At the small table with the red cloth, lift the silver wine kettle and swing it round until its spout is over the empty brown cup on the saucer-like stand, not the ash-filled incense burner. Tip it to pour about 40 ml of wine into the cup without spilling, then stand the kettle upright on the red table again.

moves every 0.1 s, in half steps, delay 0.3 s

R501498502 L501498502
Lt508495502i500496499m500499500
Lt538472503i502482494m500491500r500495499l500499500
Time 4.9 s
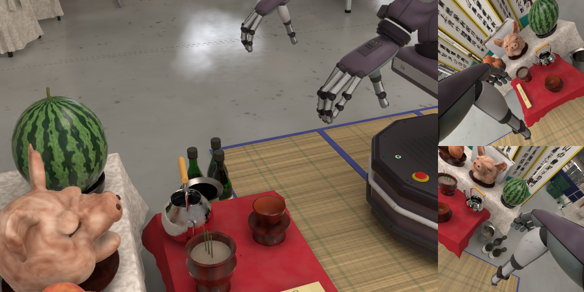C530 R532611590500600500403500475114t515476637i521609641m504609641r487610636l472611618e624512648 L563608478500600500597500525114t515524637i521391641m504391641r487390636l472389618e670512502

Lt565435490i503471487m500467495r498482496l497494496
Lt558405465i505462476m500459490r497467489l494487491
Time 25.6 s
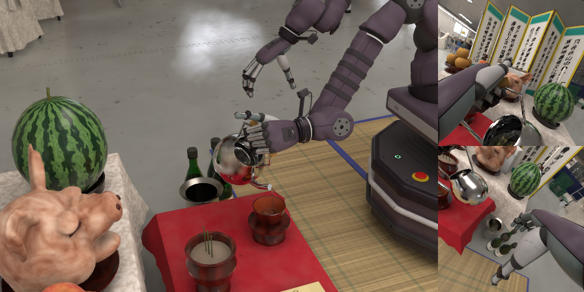C530 R532646590500600500403500475114t515476637i521609641m504609641r487610636l472611618e624547648 L502644517409532527539542582000t559386587i522461557m505462554r488464547l473465551e616581565

Ll499499499
hold
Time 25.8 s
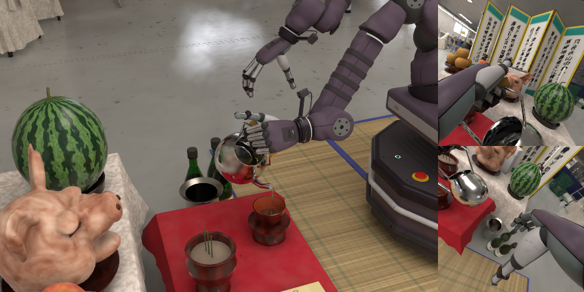C530 R532646590500600500403500475114t515476637i521609641m504609641r487610636l472611618e624547648 L502644517409532527539542582000t559386587i522461557m505462554r488464547l473465551e616581565

L502496499
Ll500499499e499506506
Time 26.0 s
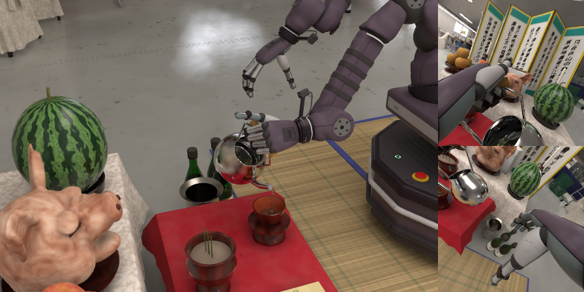C530 R532646590500600500403500475114t515476637i521609641m504609641r487610636l472611618e624547648 L502644517409532527539542582000t559386587i522461557m505462554r488464547l472465551e616581565

hold
hold
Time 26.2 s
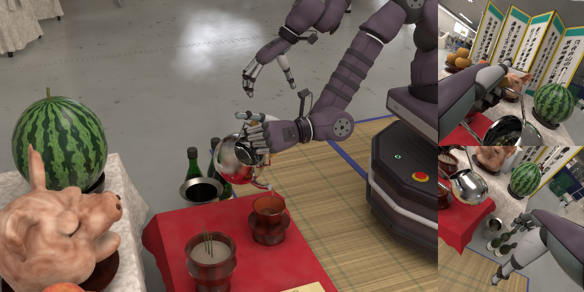C530 R532646590500600500403500475114t515476637i521609641m504609641r487610636l472611618e624547648 L502644517409532528539541582000t559386587i522461557m505462554r488464547l472465550e616581565

Ll500499499
hold
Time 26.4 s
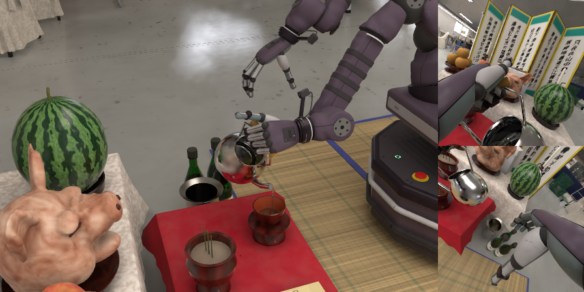C530 R532646590500600500403500475114t515476637i521609641m504609641r487610636l472611618e624547648 L502644517409532528539541582000t559386587i522461557m505462554r488464547l472465550e616581566

hold
hold
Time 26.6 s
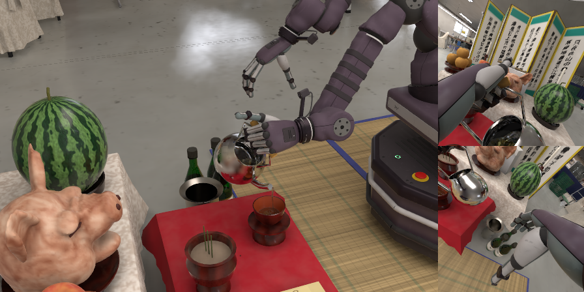C530 R532646590500600500403500475114t515476637i521609641m504609641r487610636l472611618e624547648 L502644517409532528539541582000t559386587i522461557m505462554r488464547l472465550e616582566

Ll500499499
hold
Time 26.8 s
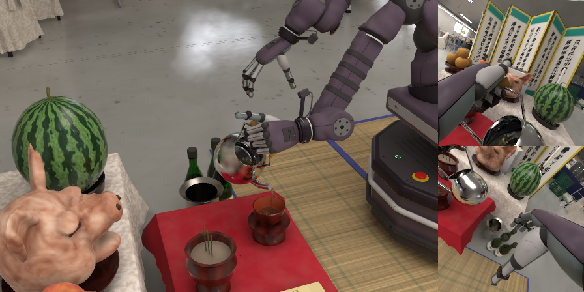C530 R532646590500600500403500475114t515476637i521609641m504609641r487610636l472611618e624547648 L502644517409531528539541582000t559386587i522461557m505462554r488464547l472465550e616582566

hold
hold
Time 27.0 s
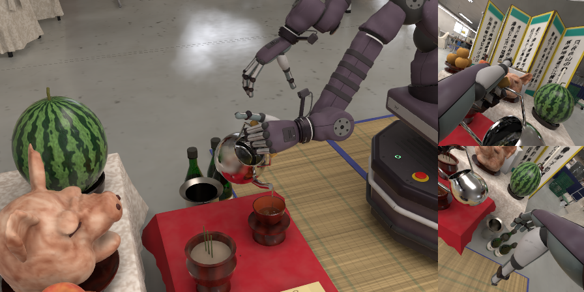C530 R532646590500600500403500475114t515476637i521609641m504609641r487610636l472611618e624547648 L502644517409532528539541582000t559386587i522461557m505462554r488464547l472465550e616582566

hold
hold
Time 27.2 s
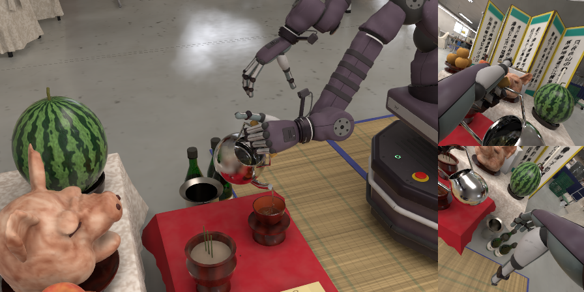C530 R532646590500600500403500475114t515476637i521609641m504609641r487610636l472611618e624547648 L502644517409532528539541582000t559386587i522461557m505462554r488464547l472465550e616582566

hold
hold
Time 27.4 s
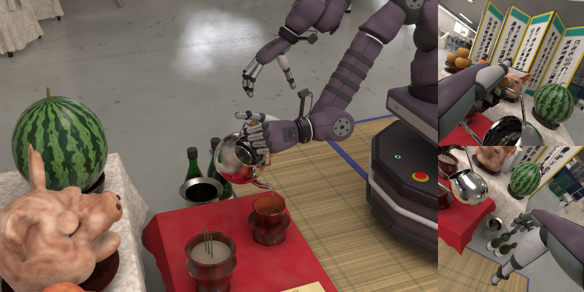C530 R532646590500600500403500475114t515476637i521609641m504609641r487610636l472611618e624547648 L502644517409532528539542582000t559386587i522461557m505462554r488464547l472465550e616582566

hold
hold
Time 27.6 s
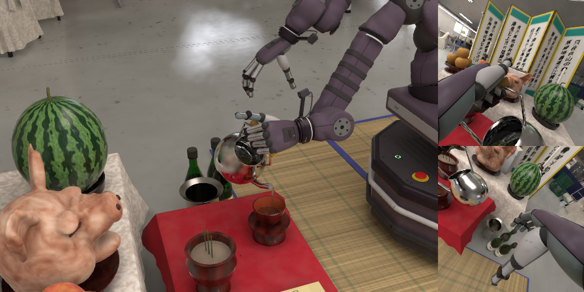C530 R532646590500600500403500475114t515476637i521609641m504609641r487610636l472611618e624547648 L502644517409532528539541582000t559386587i522461557m505462554r488464547l472465550e616582566

L499498506498500497500
L495500510494500494500
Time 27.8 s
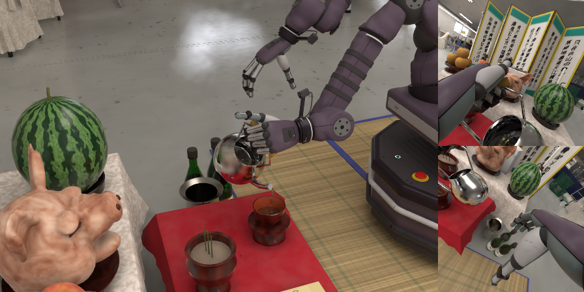C530 R532646590500600500403500475114t515476637i521609641m504609641r487610636l472611618e624547648 L502644517409532528539541582000t559386587i522461557m505462554r488464547l472465550e616582566

L489500516486500490500
L483500522482500486500
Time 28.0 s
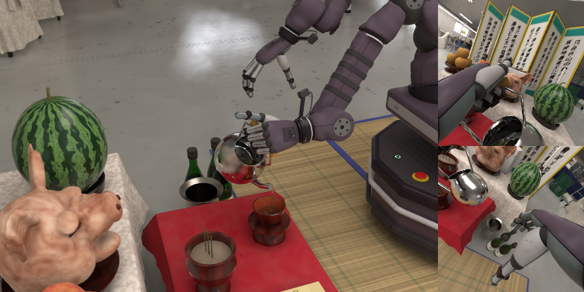C530 R532646590500600500403500475114t515476637i521609641m504609641r487610636l472611618e624547648 L502644517409533527540542582000t559386587i522461557m505462554r488464547l472465550e616582566

L480498529477500482500
L480494532476500480500
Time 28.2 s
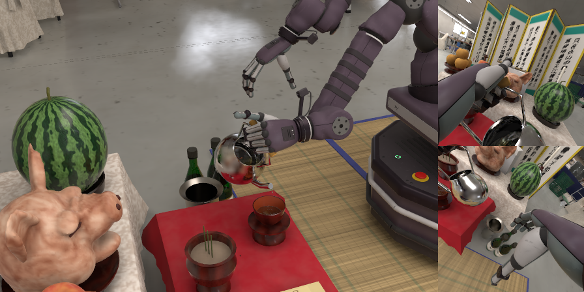C530 R532646590500600500403500475114t515476637i521609641m504609641r487610636l472611618e624547648 L502645518410535526540543580000t559386587i522461557m505462554r488464547l472465550e616582567

L480490536473502479500
L481490538473504479500
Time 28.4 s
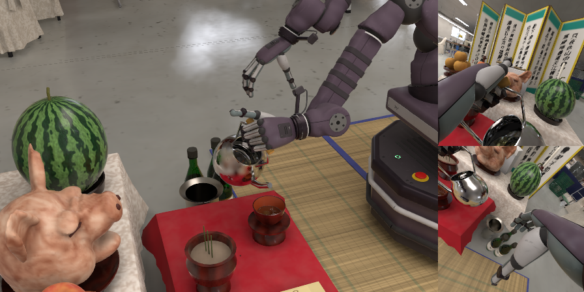C530 R532646590500600500403500475114t515476637i521609641m504609641r487610636l472611618e624547648 L500645520412541524543547577000t559386587i522461557m505462554r488464547l472465550e617583570

L485490540474508481500
L492492540475512483500
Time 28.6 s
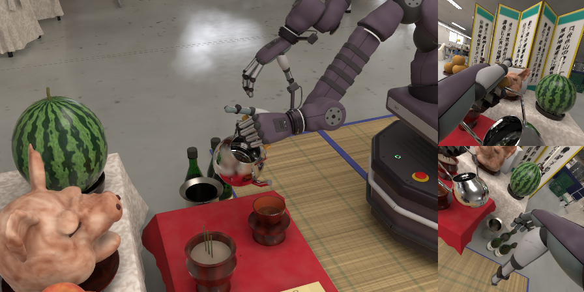C530 R532646590500600500403500475114t515476637i521609641m504609641r487610636l472611618e624547648 L498645524415550520547551572000t559386587i522461557m505462554r488464547l472465550e618583573

L498496542474516485500
L502500544474518485500
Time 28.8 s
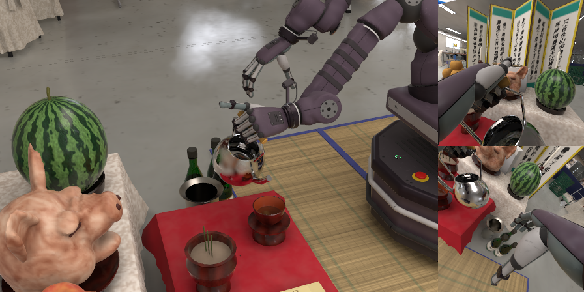C530 R532646590500600500403500475114t515476637i521609641m504609641r487610636l472611618e624547648 L497645526418554518550553568000t559386587i522461557m505462554r488464547l472465550e619584576

L503502543474518485500
L501504539475520487500e507500512
